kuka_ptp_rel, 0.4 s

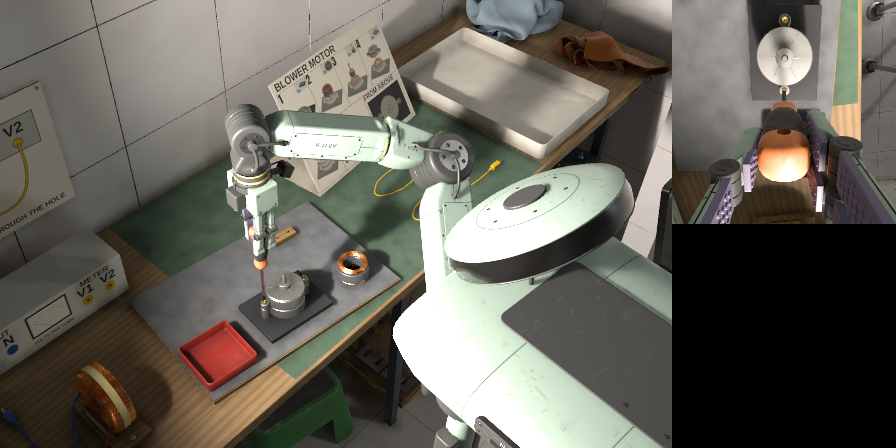R joints 44 123 -66 97 -53 106 155, 631 114 1110, 0 1 -100, -100 1 0, 31. Torso joints 613. Base. Camera -247 676 2148, 54 -47 -70, -65 -76 0

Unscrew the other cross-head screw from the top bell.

PTP_REL {A1 0.32, A2 -0.45, A3 -0.32, A4 1.06, A5 -0.28, A6 -0.73, A7 0.25}
GRIP(21.8)
